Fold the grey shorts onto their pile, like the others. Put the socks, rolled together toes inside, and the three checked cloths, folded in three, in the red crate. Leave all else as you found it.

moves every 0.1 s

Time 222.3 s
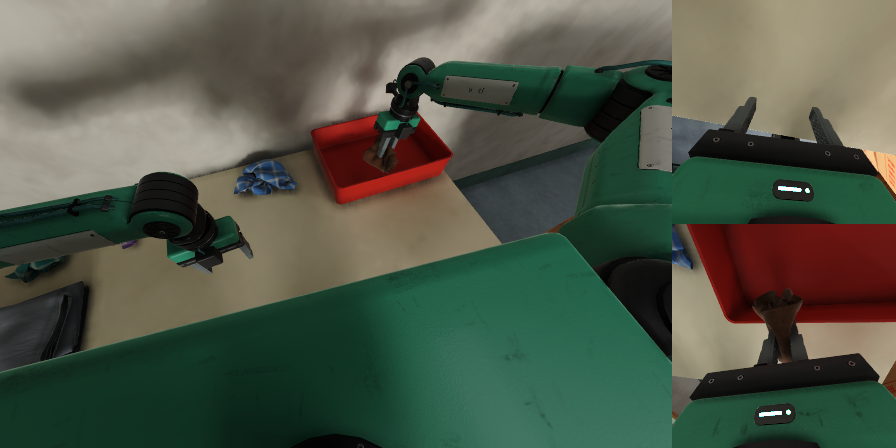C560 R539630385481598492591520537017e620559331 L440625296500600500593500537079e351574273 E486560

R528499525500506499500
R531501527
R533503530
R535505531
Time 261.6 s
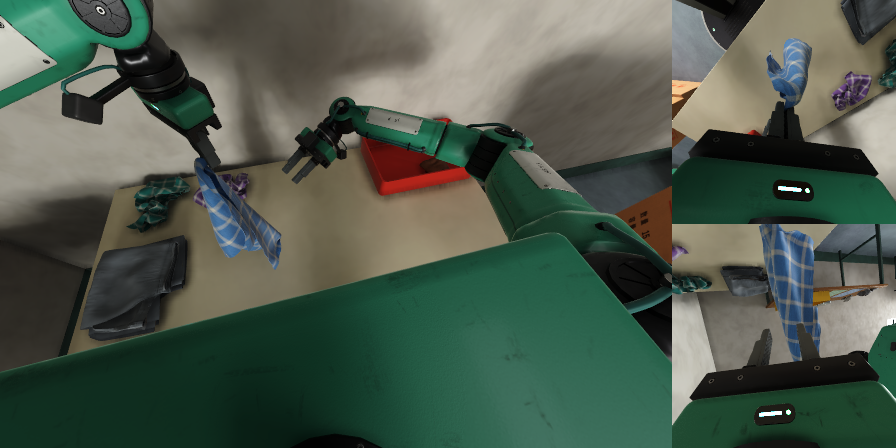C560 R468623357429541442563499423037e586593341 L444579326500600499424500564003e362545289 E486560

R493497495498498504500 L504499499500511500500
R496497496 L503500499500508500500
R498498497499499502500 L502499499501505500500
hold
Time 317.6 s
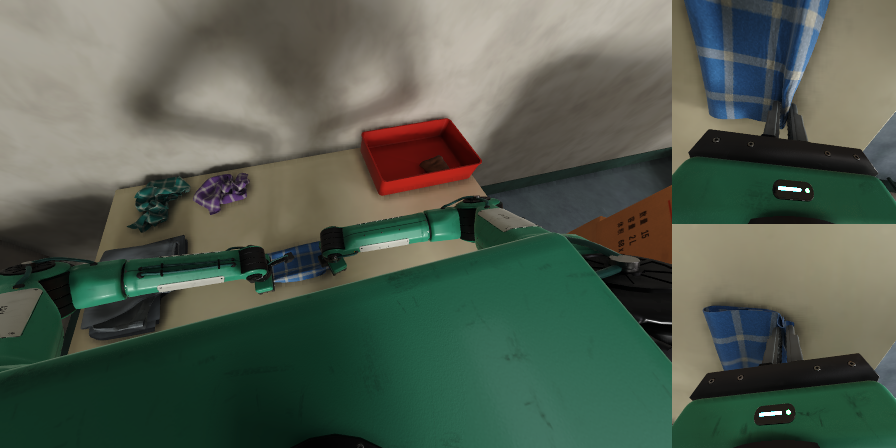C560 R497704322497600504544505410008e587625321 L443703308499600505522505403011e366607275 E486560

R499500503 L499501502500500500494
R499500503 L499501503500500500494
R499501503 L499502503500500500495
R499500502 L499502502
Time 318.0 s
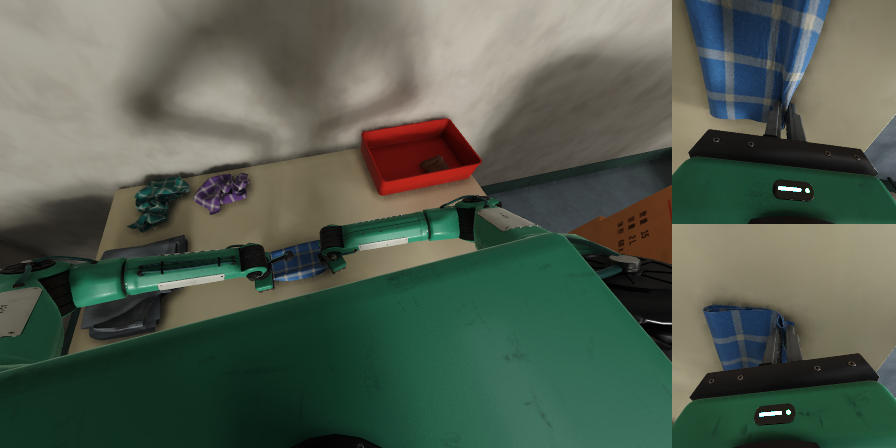C560 R496704323497600504544505410008e587625321 L443703309499600505522505403008e366607276 E486560

hold
hold
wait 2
R500494501 L499497501
R500487502e499493507 L498489502
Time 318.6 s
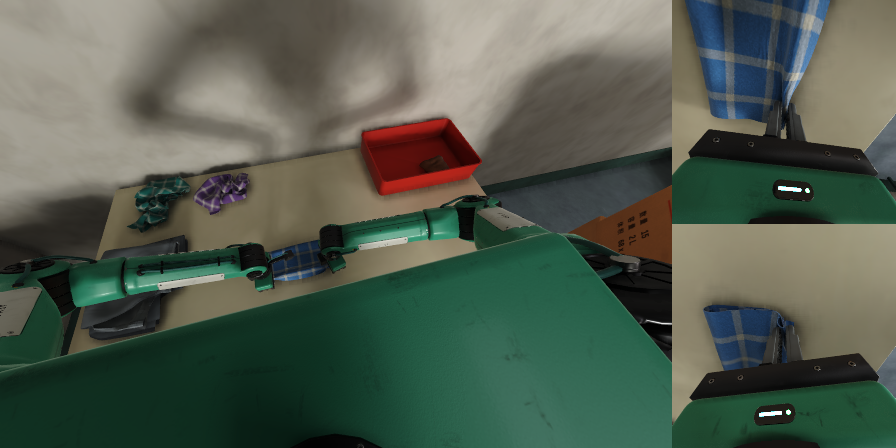C560 R496703323497600504544505410007e587624321 L443702309499600505522505403007e366606276 E486560

R498475506500500500495 L497477506e494486505
R497464511 L497465511e492479507
R497458517 L497458518
R496457522 L495456522
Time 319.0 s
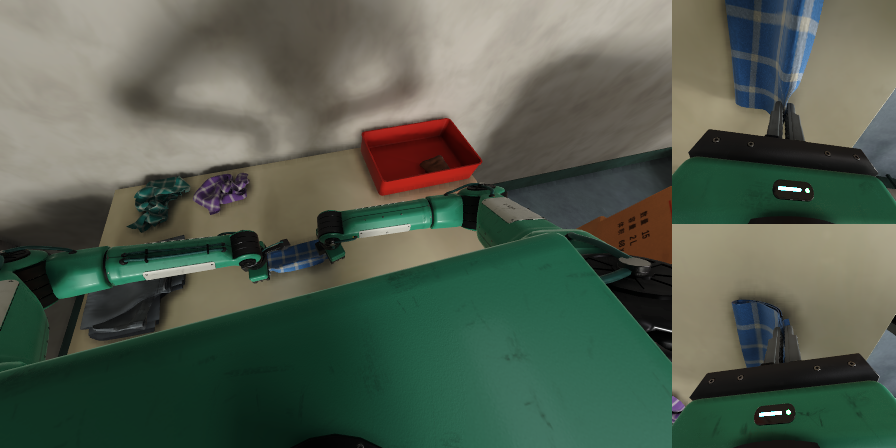C560 R495689328497600504544505410005e588618326 L441689314499600505522505403005e363599278 E486560

R494456524 L494455524
R494456523 L494455524
R495458521501500499500 L495458521
R496462518e495480514 L496462517e497478508
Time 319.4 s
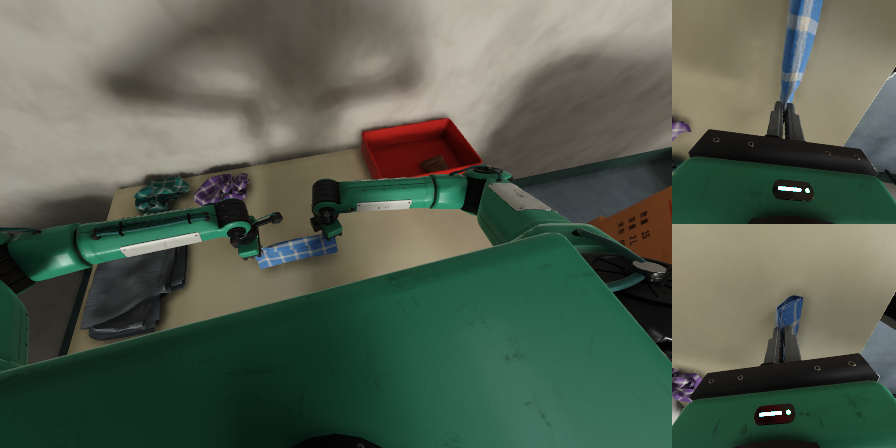C560 R493672337497600504544505410005e586610332 L439672323499600505522505403005e360589280 E486560

R497472512e496484511 L498472512
R499483507 L499483507
R500492502 L500492502
hold
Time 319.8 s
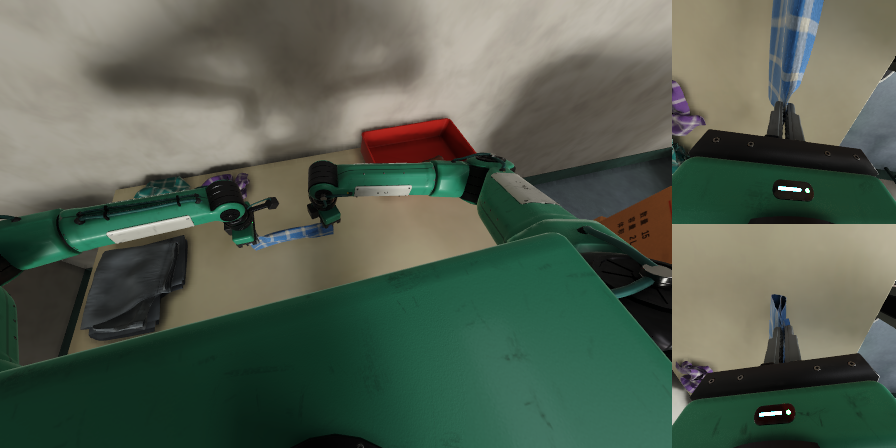C560 R492662342498600504544505410005e585606335 L438662328499600505522505403005e360584282 E486560

L500499499
hold
hold
hold
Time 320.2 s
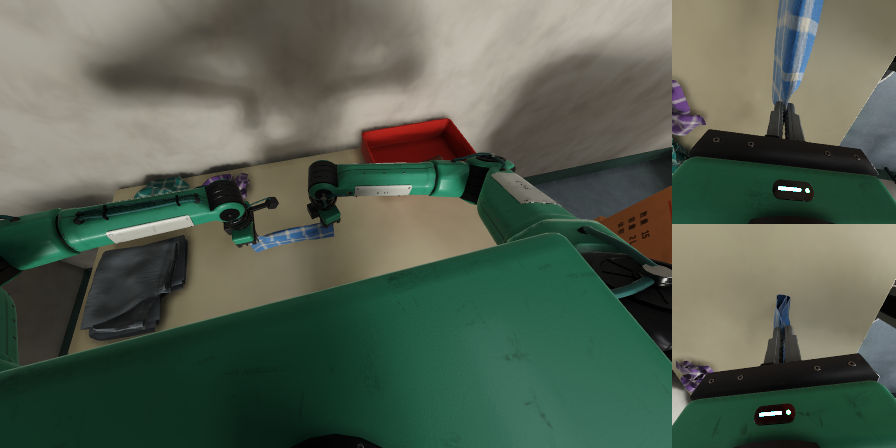C560 R492662342498600505544505410005e585606335 L438661328499600505522505403005e360584282 E486560

hold
hold
hold
hold
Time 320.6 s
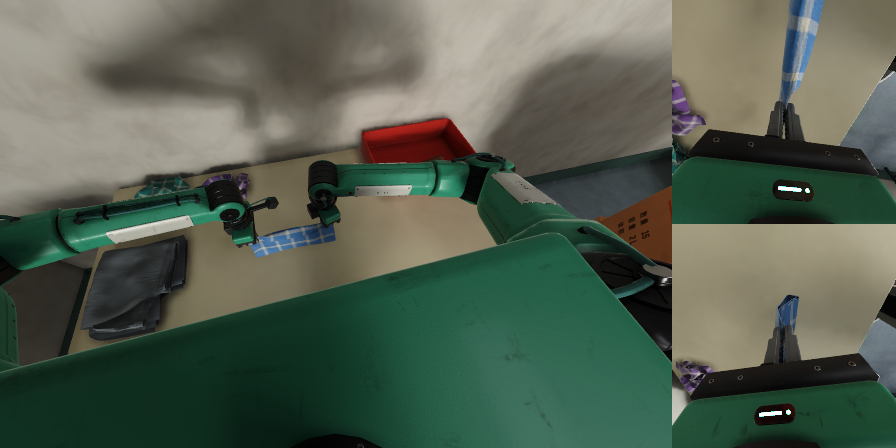C560 R492662342498600505544505410005e585606335 L438661328499600505522505403005e360584282 E486560

hold
hold
hold
hold
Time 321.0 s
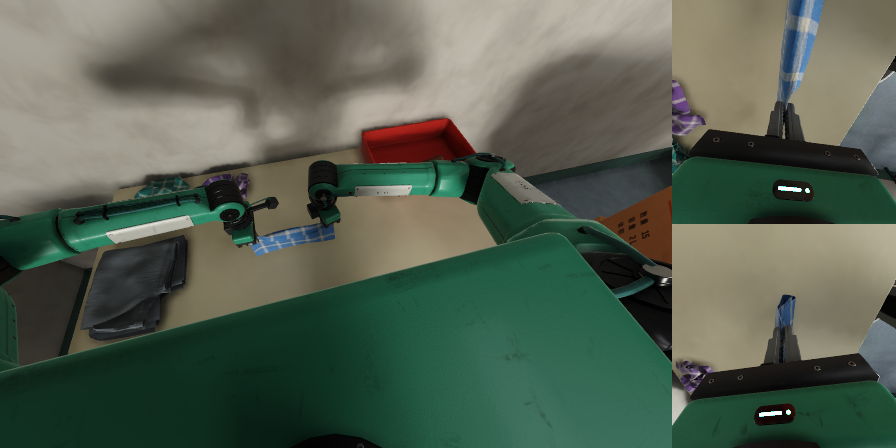C560 R492662342498600505544505410005e585606335 L438662328499600505522505403005e360584282 E486560

hold
hold
hold
hold
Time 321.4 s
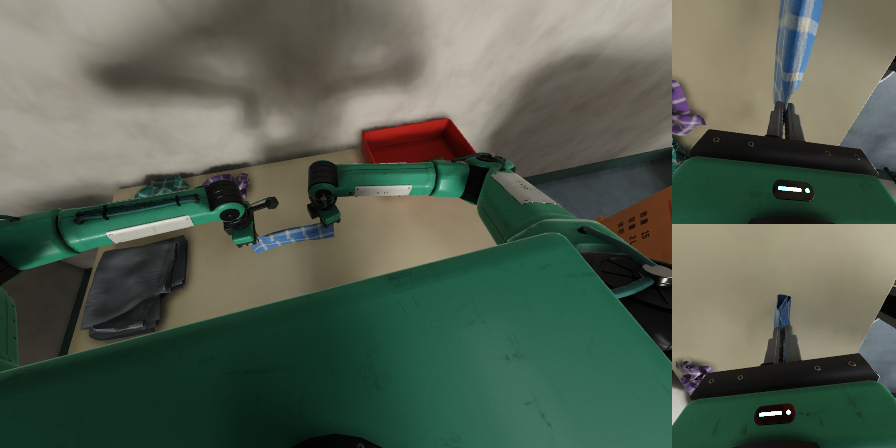C560 R492662342498600505544505410005e585606335 L438662328499600505522505403005e360584282 E486560

hold
hold
hold
hold
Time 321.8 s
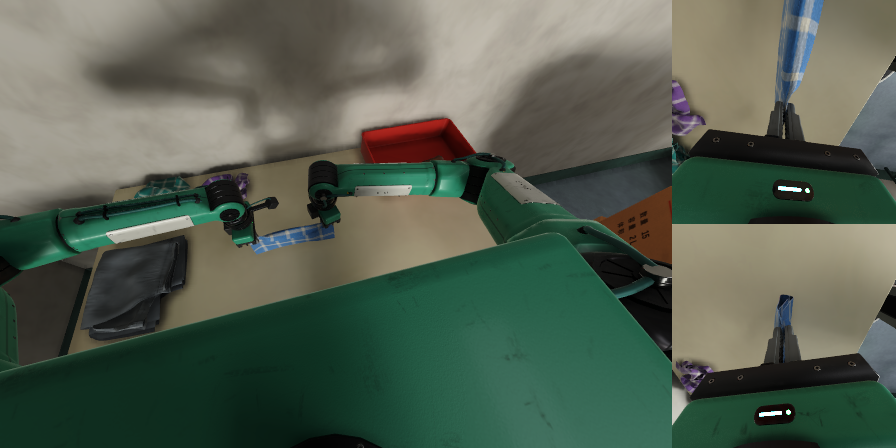C560 R492662342498600505544505410005e585606335 L438662328499600505522505403005e360584282 E486560

hold
hold
hold
hold
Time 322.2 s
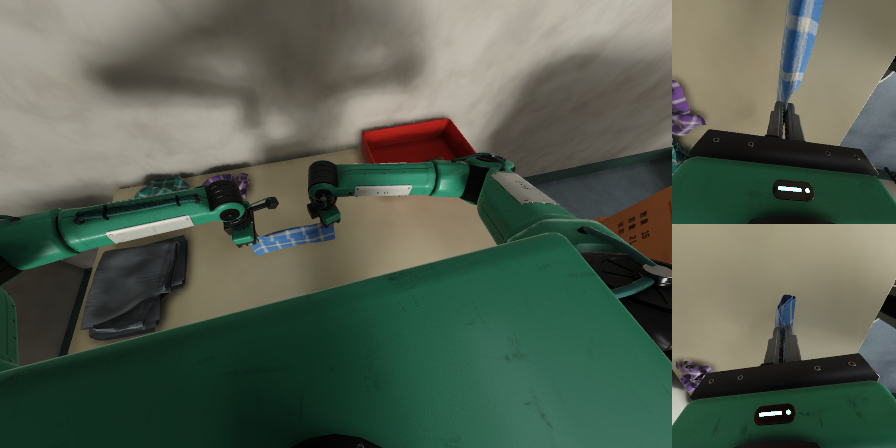C560 R492662342498600505544505410005e585606335 L438662328499600505522505403005e360584282 E486560

R500494501 L500494502
R499488504 L499488505
R498478510 L497478510
R497471515 L496470515
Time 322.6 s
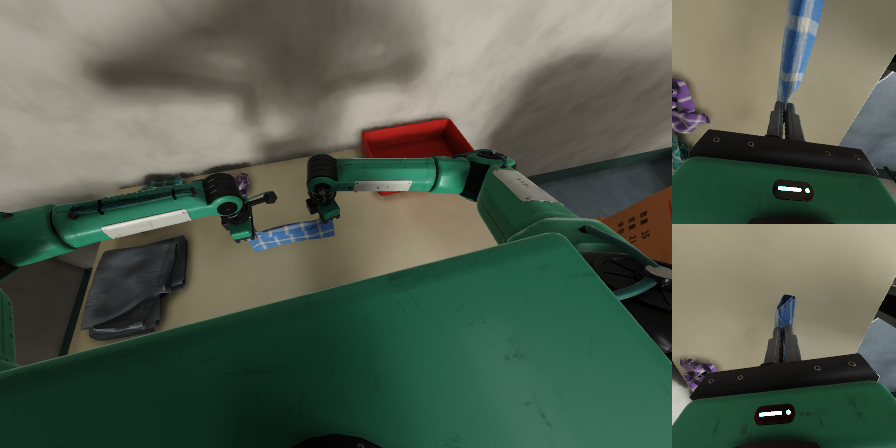C560 R491657344498600505544505410005e585604337 L437657330499600505522505403005e359581283 E486560

R495469522 L495468521500499500500
R495472527502499500500 L495472525501498500500
R497477533504497501500 L498478530503497501500
R500482536505495501500 L502483532505496502500e510489516
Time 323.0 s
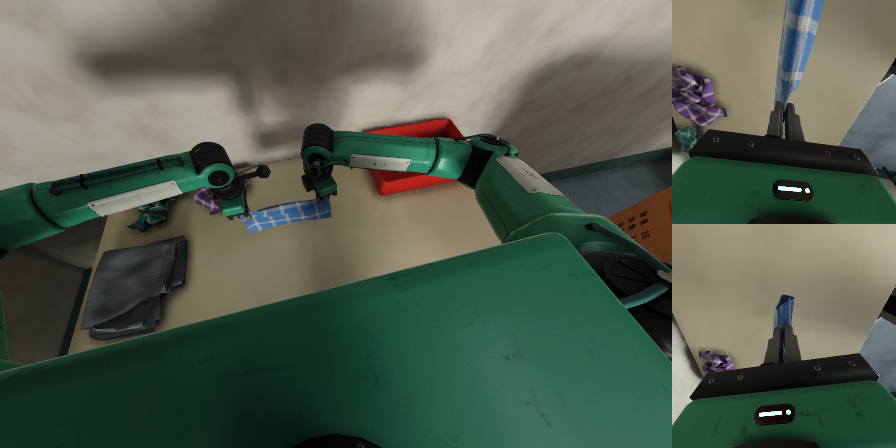C560 R489645356497600507546507411005e583597341 L436645341498600507525507403005e361576286 E486560

R504486541506494501500 L507486535506495503500
R508488545507495502500 L510488537507495502500
R510491544506496502500 L512491536506495502500
R510494540505496501500e505488503 L513494531505495502500
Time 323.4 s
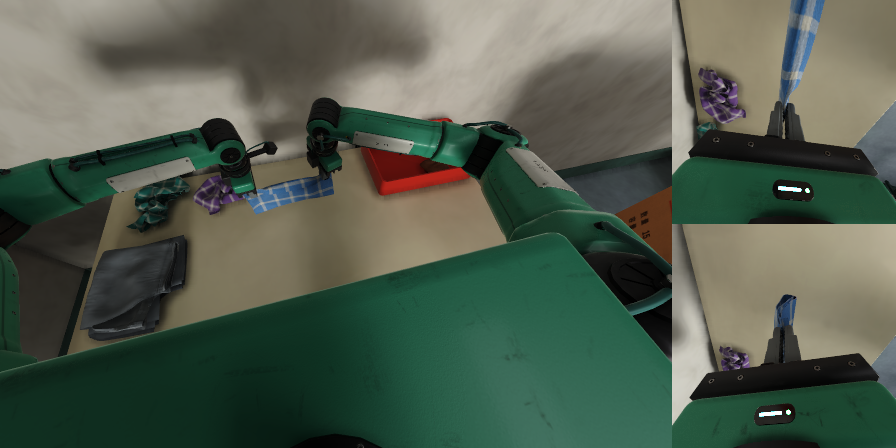C560 R492640375494599515552516416005e585592342 L439640357495599515532516406005e368573294 E486560

R508497529504497501500 L510497522504497501500
R505498517503498501500 L506498513503499500500
R502498507 L502499505
hold
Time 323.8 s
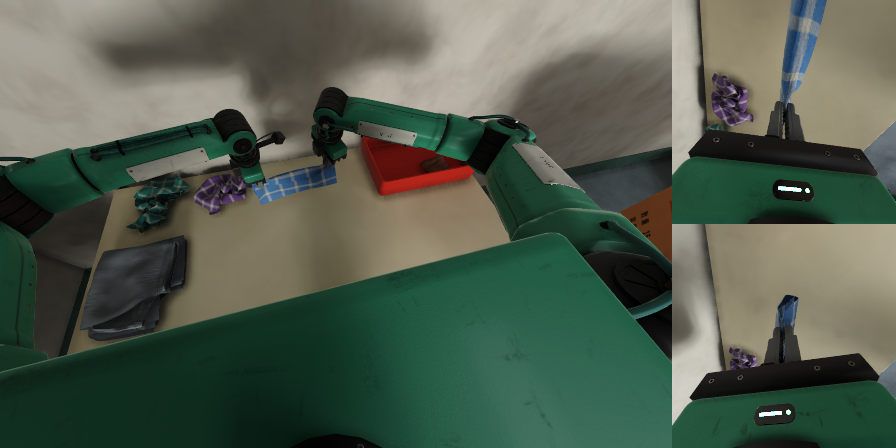C560 R494639384493598518555519419005e586589342 L442639364493598518534519408005e372573298 E486560

L500499499
L500499499
hold
hold
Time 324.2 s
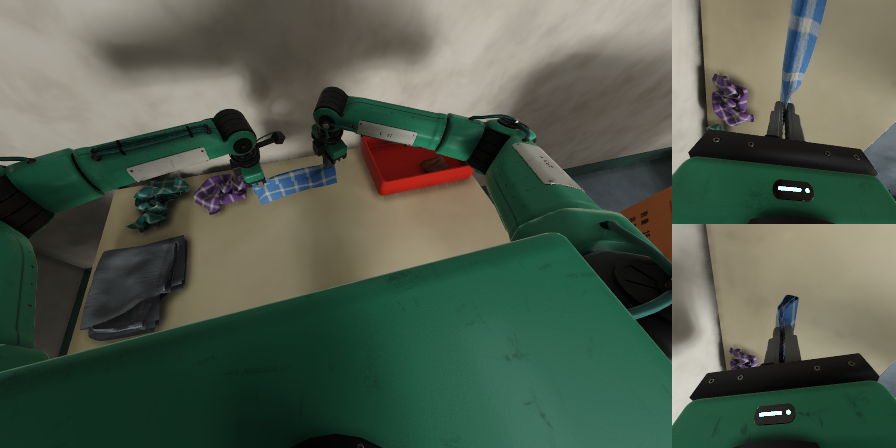C560 R494639384493598518555519419005e586589342 L442639364494598518534520408005e373573298 E486560

R500499498
L499499498
hold
hold
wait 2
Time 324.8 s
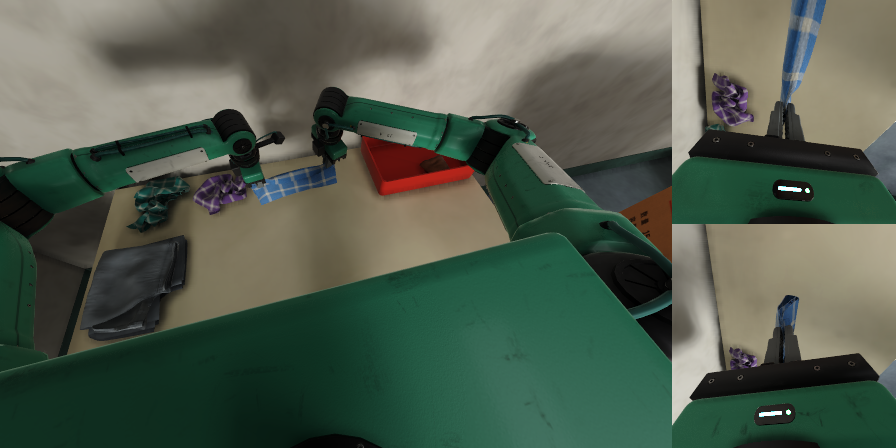C560 R494639384493598518555519419005e586589342 L442639364494598518534520408005e372573298 E486560

B501497500
B503491499
R501499499 L501499500500499501500 B506482497
B509473495
